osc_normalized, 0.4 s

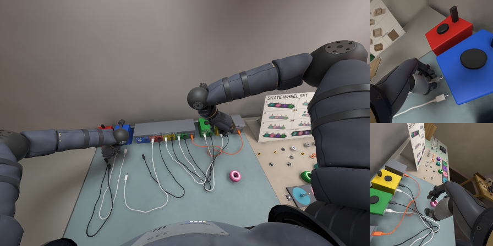R 440 -199 232, 5 -2 -100, -23 -97 0, 25, tips 15 27 125, 24 67 125, 6 67 125, -10 41 66, -22 40 59. L 509 350 15, 9 0 -100, 3 -100 0, 7, tips 15 -36 124, 24 -58 125, 6 -58 125, -10 -40 59, -21 -40 54. Base. Head -7 50. Camera 127 -9 681, 64 -8 -77, -12 -99 0

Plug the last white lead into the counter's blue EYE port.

[0.000, 0.000, 0.000, 0.000, 0.000, 0.000, 0.47, 0.000, 0.000, 0.000, 0.000, 0.000, 0.000, 0.000, 0.000, 0.000, 0.000, 0.000, 0.000, 0.000, 0.000, 0.000, -0.017, 0.002, 0.093, 0.000, 0.000, 0.000, 1.00, 0.000, 0.000, 0.000, 0.000, 0.000, 0.000, 0.000, 0.000, 0.000, -0.003, -0.008, -0.014, -0.003, -0.009, -0.013, 0.000, 0.000, 0.000, 0.000, 0.000]
